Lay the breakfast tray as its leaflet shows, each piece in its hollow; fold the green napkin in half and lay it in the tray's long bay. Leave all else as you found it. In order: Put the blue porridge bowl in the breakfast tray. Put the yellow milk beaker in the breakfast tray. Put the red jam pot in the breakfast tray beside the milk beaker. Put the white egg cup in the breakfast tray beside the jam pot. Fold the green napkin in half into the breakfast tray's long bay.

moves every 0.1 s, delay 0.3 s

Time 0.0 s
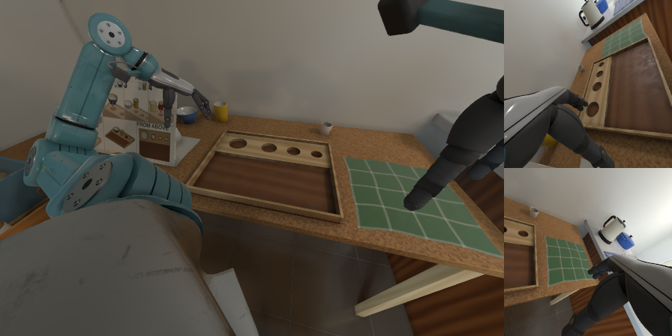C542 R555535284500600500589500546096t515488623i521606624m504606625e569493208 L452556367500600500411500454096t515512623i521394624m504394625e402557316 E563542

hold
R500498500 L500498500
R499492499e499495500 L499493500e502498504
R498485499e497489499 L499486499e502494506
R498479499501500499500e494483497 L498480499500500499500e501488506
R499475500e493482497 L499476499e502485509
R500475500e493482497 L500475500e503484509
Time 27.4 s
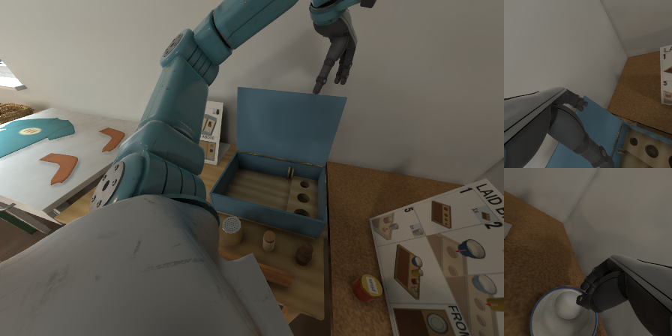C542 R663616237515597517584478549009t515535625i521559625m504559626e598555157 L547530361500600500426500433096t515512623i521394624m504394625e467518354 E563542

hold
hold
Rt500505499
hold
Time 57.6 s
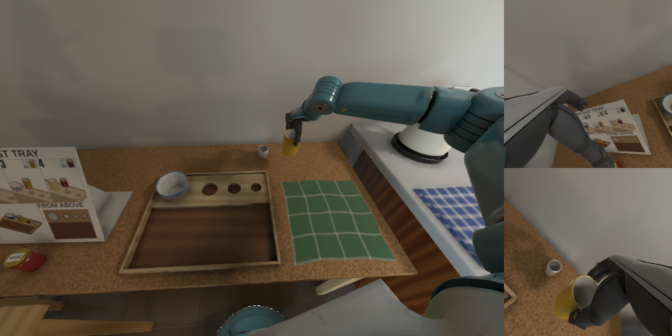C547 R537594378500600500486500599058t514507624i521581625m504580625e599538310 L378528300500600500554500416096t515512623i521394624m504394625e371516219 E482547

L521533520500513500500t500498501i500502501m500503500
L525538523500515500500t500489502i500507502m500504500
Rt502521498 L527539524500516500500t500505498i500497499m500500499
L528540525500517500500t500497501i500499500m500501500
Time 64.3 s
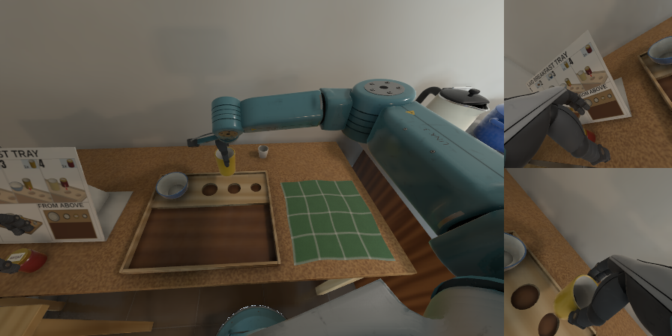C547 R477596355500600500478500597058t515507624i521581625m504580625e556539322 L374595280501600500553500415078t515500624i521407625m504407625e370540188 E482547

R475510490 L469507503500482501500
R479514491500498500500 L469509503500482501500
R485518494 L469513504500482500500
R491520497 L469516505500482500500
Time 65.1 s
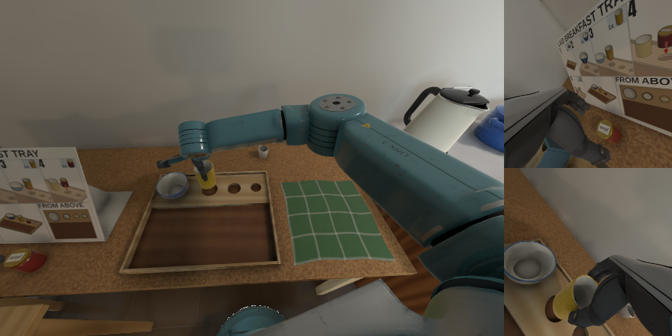C547 R459605347500600500474500597058t515507624i521581625m504580625e538545319 L348602282501600500589499455078t515500624i521407625m504407625e368541198 E482547

R500505500 L499516500500499500500
L500507499
hold
L500500500
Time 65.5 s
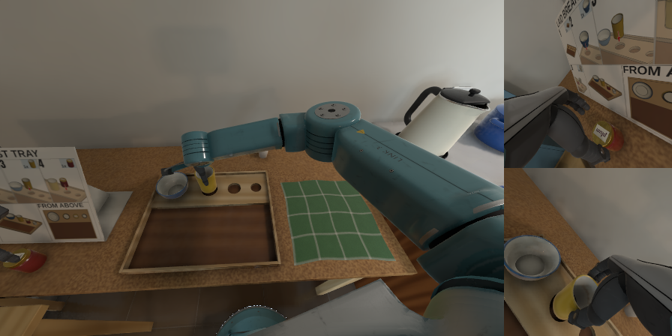C547 R458611347500600500474500597058t515507624i521581625m504580625e537548319 L341614283500600500595500468078t515500624i521407625m504407625e367542205 E482547

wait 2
R501503499
R501507499
R500509500
R500510500
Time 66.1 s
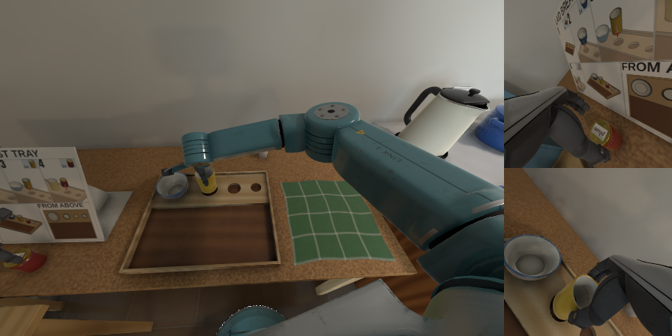C547 R458612347500600500474500597058t515507624i521581625m504580625e537548319 L341616283500600500595500468078t515500624i521407625m504407625e367543206 E482547

R500510500
R500509500
R500505500
hold
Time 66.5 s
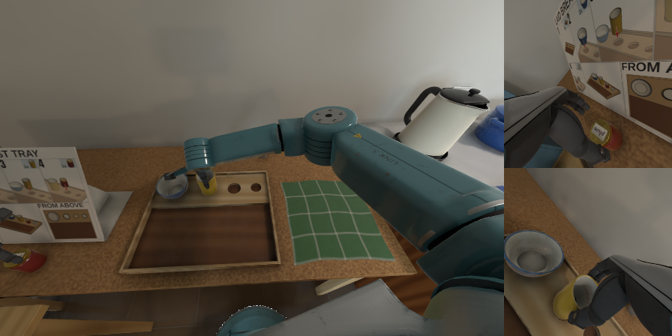C547 R458616347500600500474500597058t515507624i521581625m504580625e537550319 L341616283500600500595500468078t515500624i521407625m504407625e367543206 E482547

hold
Rt500511500i500493500m500497500
Rt500501500i500501500m500500501
Rt500499500m500501500
Rt500499500i500502500m500502500
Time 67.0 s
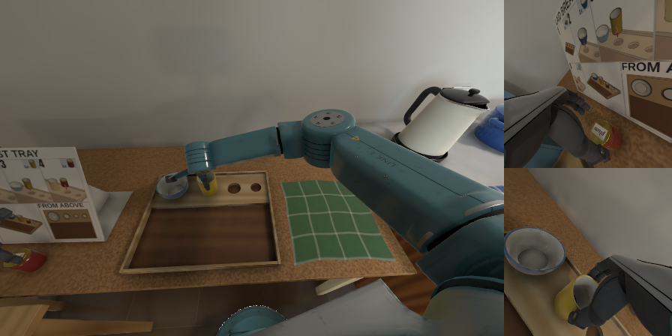C547 R458618347500600500474500597058t515507624i521581625m504580625e537552318 L341616283500600500595500468078t515500624i521407625m504407625e367543206 E482547

Rt500498500i500502500m500502499
Rt500498500i500503500m500503500
Rt500492500i500510500m500511500
Rt500492500i500512500m500513500
Rt500495500
Rt500499500
Rt500501500
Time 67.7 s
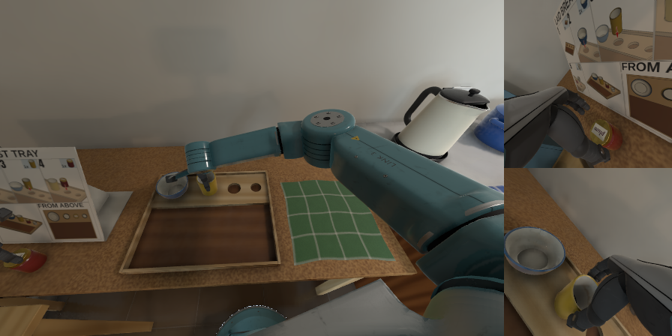C547 R458618347500600500474500597069t515502624i521586625m504585625e537552318 L341616283500600500595500468078t515500624i521407625m504407625e367543206 E482547

Rt500501500
Rt500501500
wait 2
L501506500t500495500i500507500m500506500
L501513499501500500500
L501517499t500495500i500507500
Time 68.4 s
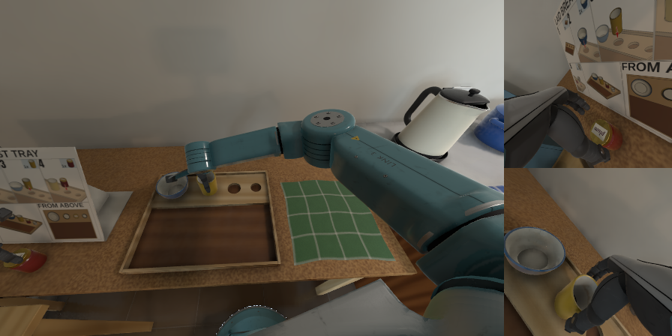C547 R458618347500600500474500597083t515498624i521596625m504595625e537552318 L341616283500600500595500468078t515500624i521407625m504407625e367543206 E482547

L500518500t500495500i500506500m500505500
L501517500t500495500i500506500m500505500
L501514500i500506500m500505500
L500508500t500496500i500506500m500505500
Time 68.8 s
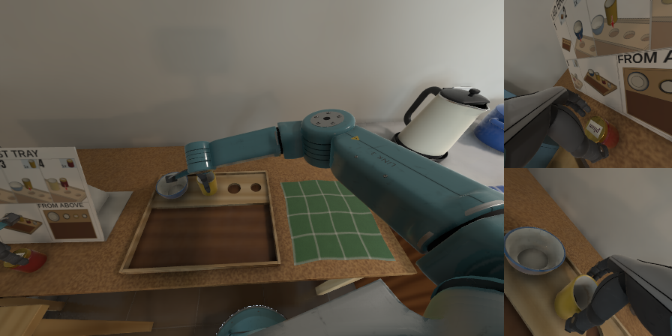C547 R458618347500600500474500597083t515498624i521596625m504595625e537552318 L341620283500600500595500468068t515495624i521413625m504412625e367544207 E482547

Lt500496500i500505500m500505500
Lt500496500i500505500m500505500
Lt500496500i500505500m500504500
Lt500496500m500504500
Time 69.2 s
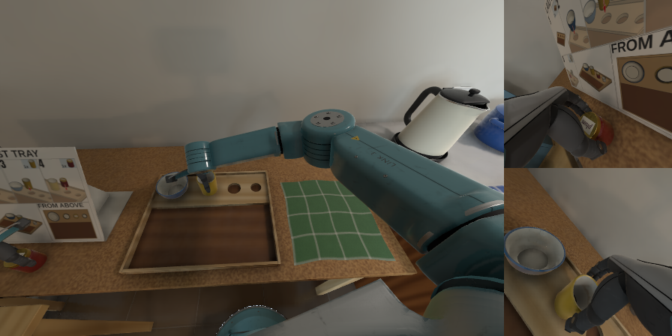C547 R458618347500600500474500597083t515498624i521596625m504595625e537552318 L341626283500600501595500468057t515491624i521420625m504418625e367545209 E482547

Lt500496500i500499500m500504500
Lt500501500m500504500
Lt500501500m500504500
Lt500496500i500502500m499500500
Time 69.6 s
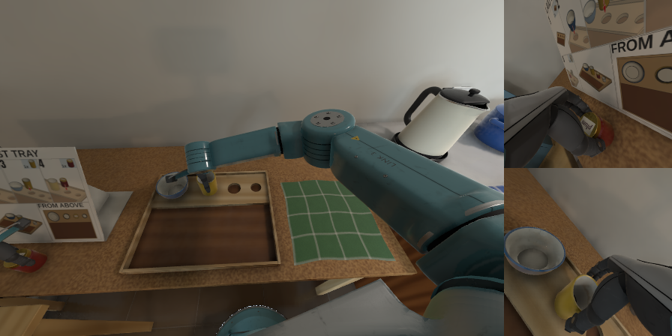C547 R458618347500600500474500597083t515498624i521596625m504595625e537552318 L341626283500600501595500468047t515486624i521425625m504424625e367545209 E482547

Lt501488498i500507499m500502499
Lt501480497i500512498m500504499
Lt501480496i500512498m500507498
Lt501481497i499513498m500508498
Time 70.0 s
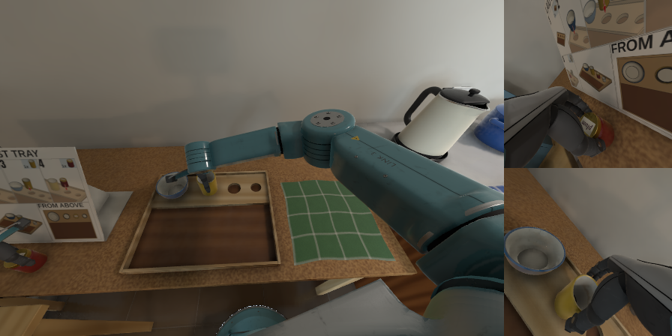C547 R458618347500600500474500597083t515498624i521596625m504595625e537552318 L341626283500600501595500468046t515486625i521425625m504426625e367545209 E482547

Lt501481497m500508498
hold
R500499500 L500495500t501480496
R500496500 L500486500
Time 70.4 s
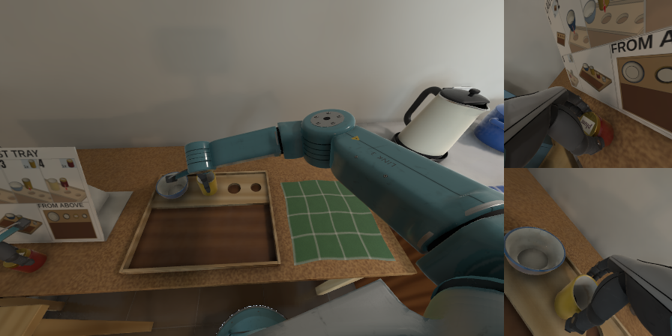C547 R458618347500600500474500597083t515498624i521596625m504595625e537552318 L341626283500600501595500468042t515483624i521426625m504426625e367545209 E482547

R500492500 L501473500
R500489500 L502461500
R501486500 L506452501500501500500
R501483500 L512448501500502500500
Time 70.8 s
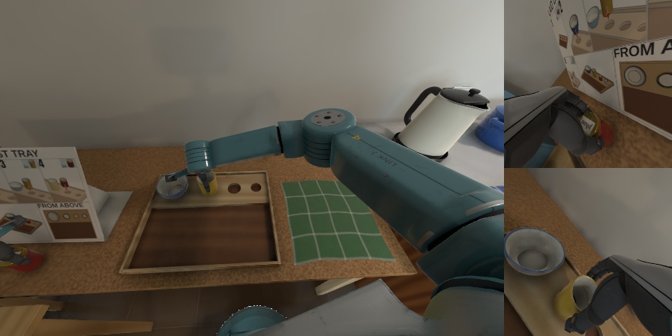C547 R458617347500600500474500597083t515498624i521596625m504595625e537551318 L341622283500600501595500468042t515483624i521426625m503426625e367545208 E482547

R503481500 L520449502500504500500
R506479500 L529453504499506500500
R511480500 L537460506499508500500
R517482500 L545468508500510500500
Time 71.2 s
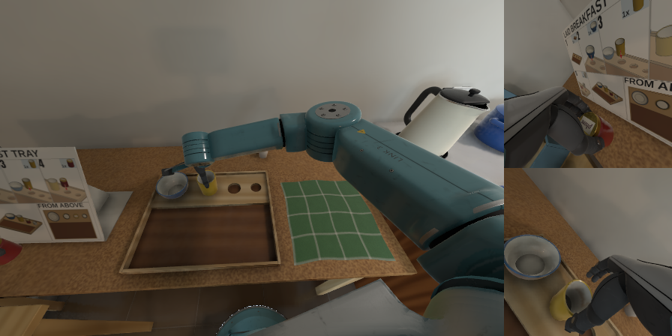C547 R459611347500600500474500597083t515498624i521596625m504595625e538548319 L345602283500600501594500466042t515483624i521426625m503426625e368541202 E482547

R522486500 L550477510500511500500
R524489500500501500500 L552484511500511500500e498493517
R525492500 L553489514500512499500e499491523
R526493500 L553492516499512499500
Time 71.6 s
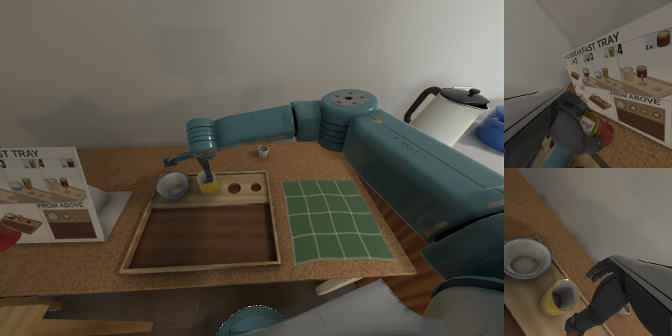C547 R464602347500600500474500597083t515498624i521596625m504595625e543543321 L362586286500600501589501455042t515483624i521426625m503426625e368539202 E482547

R526495500 L553495518499512499500
R526496500 L553496521500512500500
R526496500499501499500 L551498523500513500500t500480496i500513497m501507498
R526496500 L550498526500513499500e510493545
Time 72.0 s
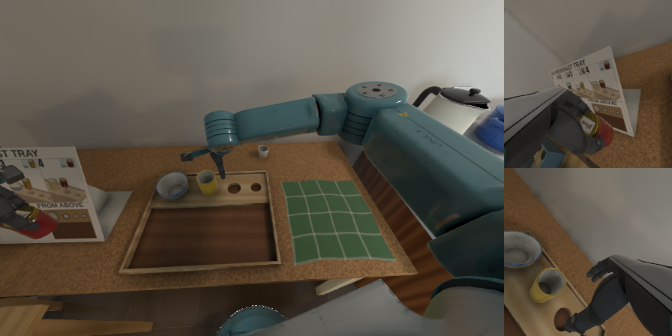C547 R475599347499600501475499597083t515498624i521596625m504595625e553540322 L384582292500600500580500440042t515483624i521426625m503426625e367536211 E482547

R526496500 L549499528500512499500e513493546
R526496499 L548499529500512500500e517492546
R526496500 L547499530500512500500
R527496500500501500500 L546500531500512500500
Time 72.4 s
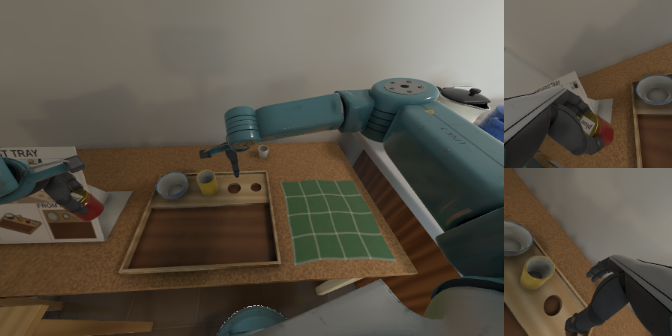C547 R486597347500600500476500597083t515498624i521596625m504595625e564539322 L406581302500600500568500426042t515483624i521427625m504426625e370533229 E482547

R527497500 L547501532501513499500
R526496500 L547501532501513499500e527498538
R526496500 L547501531501512500500e529497536
R526496500 L546502530500512500500e532499534
